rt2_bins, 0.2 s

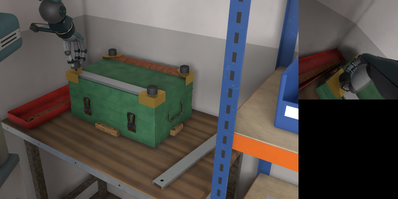R 498 -96 214, 0 0 -100, 97 -25 0, 24, tips 15 25 124, 21 64 126, 4 63 125. Base. Camera -583 -465 634, 88 9 -46, 9 -100 -1

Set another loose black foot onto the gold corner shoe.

0 128 128 126 128 128 128 231 128 128 128 128 128 128 128 128 128 128 128 128
